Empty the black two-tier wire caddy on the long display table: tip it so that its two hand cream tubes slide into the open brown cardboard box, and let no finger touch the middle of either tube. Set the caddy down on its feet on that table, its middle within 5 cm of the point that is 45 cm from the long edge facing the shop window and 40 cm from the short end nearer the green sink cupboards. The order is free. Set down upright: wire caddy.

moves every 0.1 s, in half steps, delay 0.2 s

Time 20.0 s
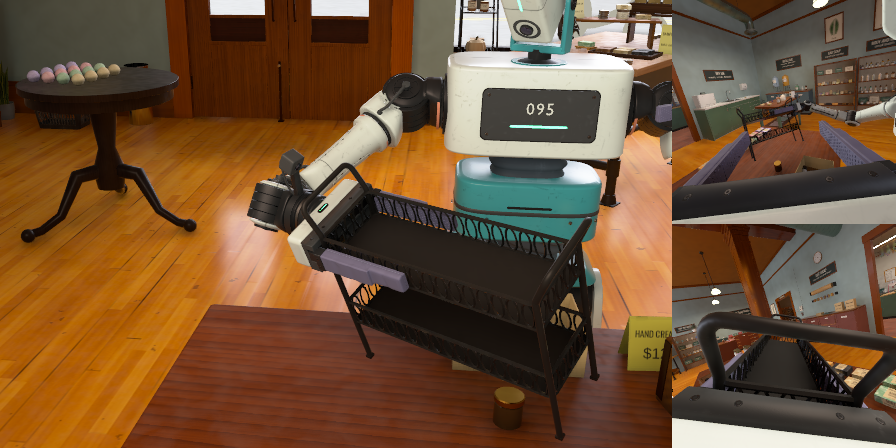C521 R527590455575498434439539431100e478615572 L628566518407507464464499593128e695633564

R487500459476510521500
R487510457476508521500
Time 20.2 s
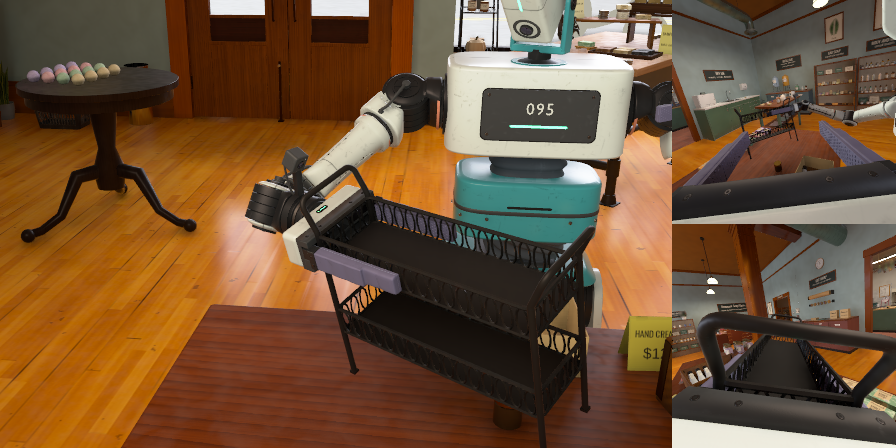C521 R526589449572499431433525430100e481613568 L628566518407507464464499593128e695633564

R486520455478508521500
R492550469487506512500
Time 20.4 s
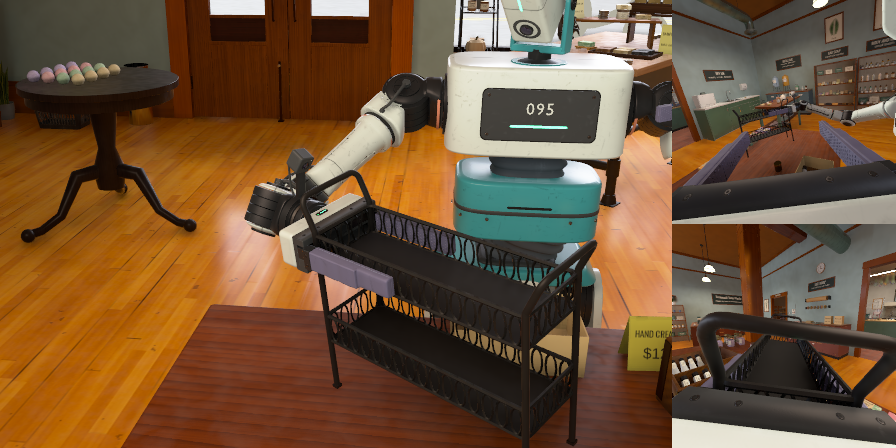C521 R524591443570500428429510431100e484612564 L628566518407507464464499593128e695633564

R496574486494502503500
R500574498
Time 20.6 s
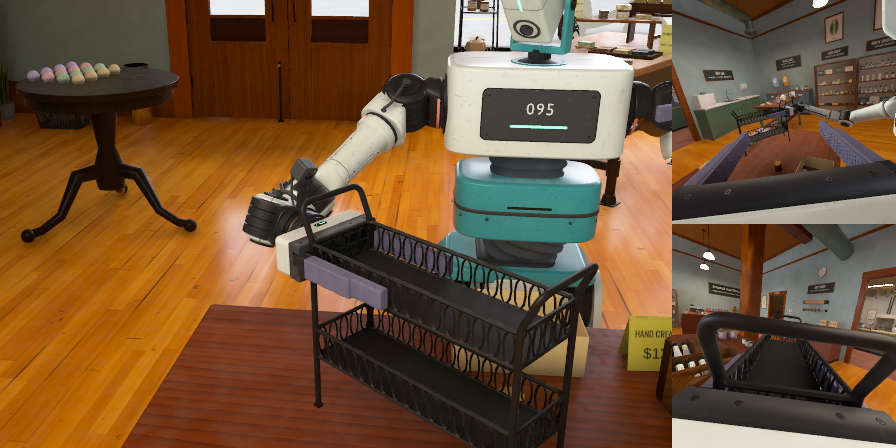C521 R523594440568501427427502432100e486612562 L628566518407507464464499593128e695633564

R500552500
R500522502
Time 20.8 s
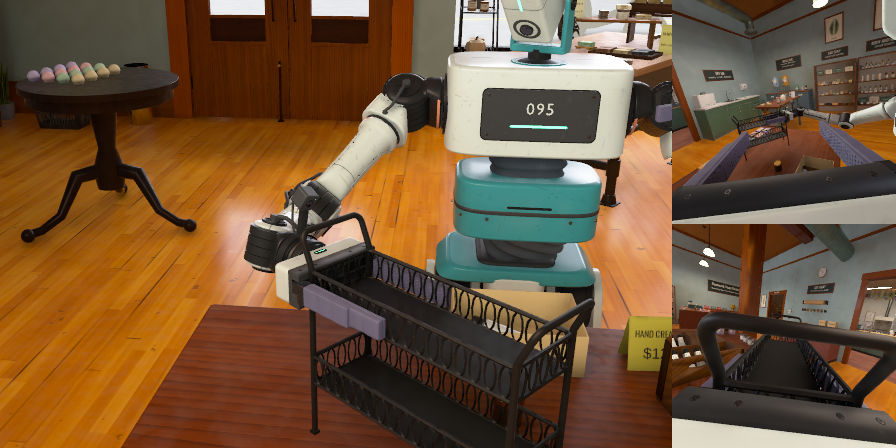C521 R522605439568500427427501432100e489616562 L628566518407507464464499593128e695633564

R500504502
hold
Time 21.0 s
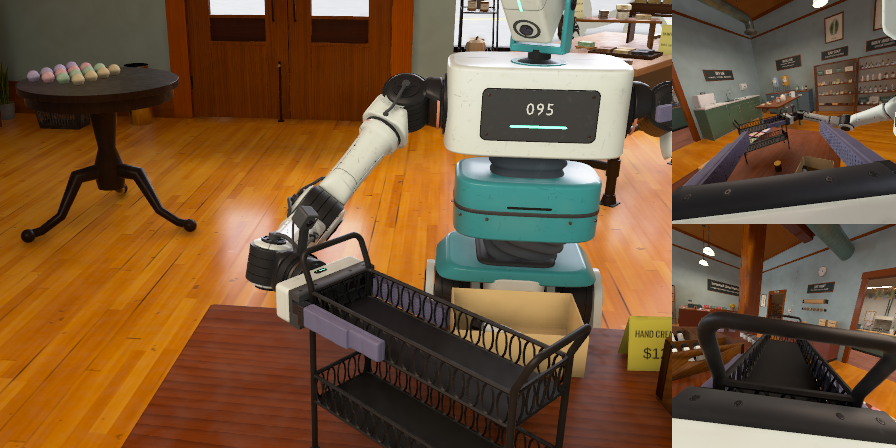C521 R522608439568500427427501432100e490617562 L628566518407507464464499593128e695633564

hold
R500498502
R500500502498500502528
hold
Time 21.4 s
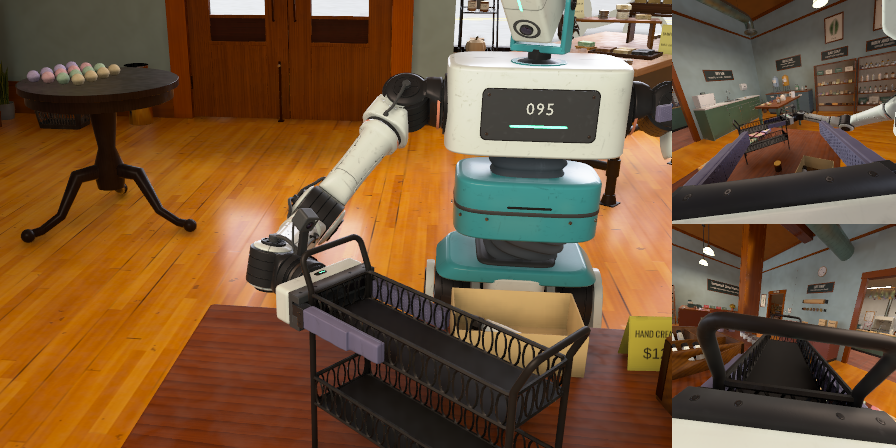C521 R522608439568500427427501432100e490617562 L628566518407507464464499593128e695633564

hold
hold
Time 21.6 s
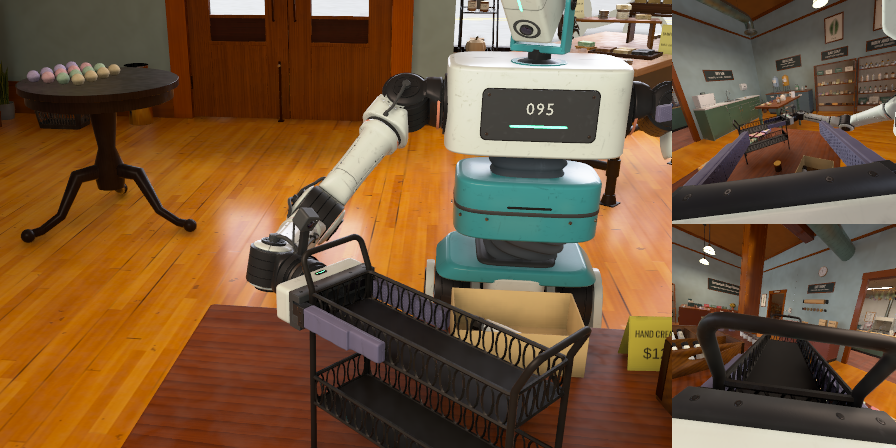C521 R522608439568500427427500432100e490617562 L628566518407507464464499593128e695633564

hold
hold
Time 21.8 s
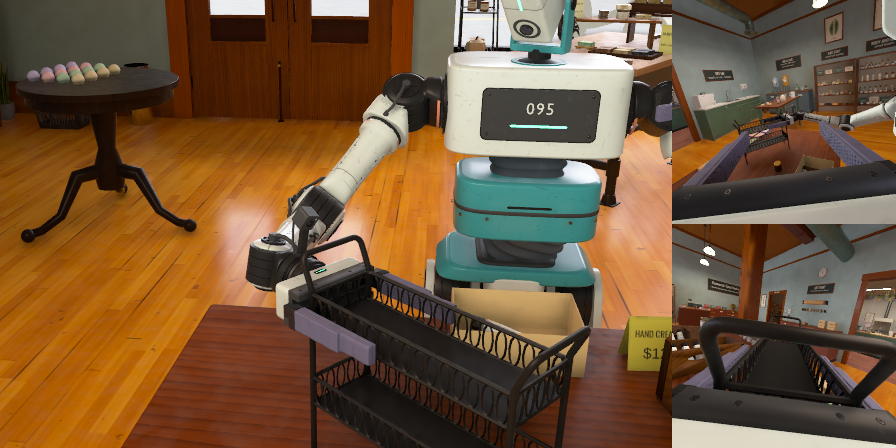C521 R522608439568500427427500432128e490617562 L628566518407507464464499593128e695633564

R495502505
R468502532
